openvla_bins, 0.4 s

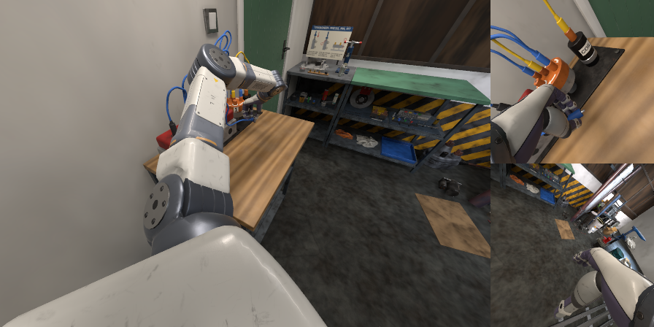R 522 221 267, 0 73 69, 90 -30 32, 96, tips 15 -12 123, 21 106 124, 4 106 125, -13 107 122, -28 104 102. L 36 -228 834, -10 77 63, 66 53 -53, 10, tips 17 -33 124, 23 -59 127, 4 -58 126, -13 -53 121, -27 -51 110. Base. Head 64 43. Camera 482, 0 -73 -69

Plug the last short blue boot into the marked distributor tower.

128 128 128 128 128 128 255 128 128 128 128 128 128 128 128 128 128 128 128 128 128 128 137 97 109 124 157 176 1 128 128 128 128 128 128 128 129 128 128 128 128 128 129 127 128 128 128 128 128
